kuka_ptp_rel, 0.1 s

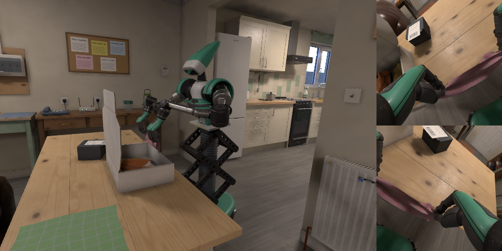R joints 53 38 -53 121 42 -96 62, 442 -73 859, -25 8 -97, 97 3 -25, 0, tips 15 41 124, 23 52 126, 8 50 126, -12 47 122, -27 49 109. L joints 67 55 -68 124 55 -82 65, 441 130 859, -24 -8 -97, -97 3 24, 0, tips 15 -37 125, 21 -50 126, 4 -50 125, -13 -47 122, -28 -49 110. Torso joints 218. Base. Camera 841 1266 1205, -47 -86 -21, -88 47 3

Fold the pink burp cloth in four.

R: PTP_REL {A1 0.18, A2 -0.50, A3 -0.19, A4 -1.86, A5 -0.22, A6 1.01, A7 -0.90}
L: PTP_REL {A1 0.79, A2 -0.52, A3 -1.21, A4 -1.67, A5 -0.22, A6 1.27, A7 -0.47}
